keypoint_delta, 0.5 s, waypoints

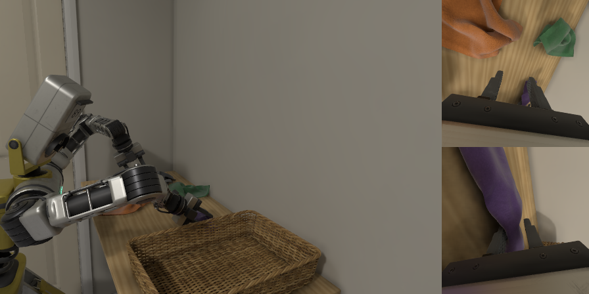R -36 501 1025, 72 57 40, 50 -82 27, 34. L -318 372 1154, 38 91 20, 79 -42 44, 48. Base. Camera 532, 1 21 98, 100 -4 0

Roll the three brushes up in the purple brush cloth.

R485481493492511495501503500 B500500500
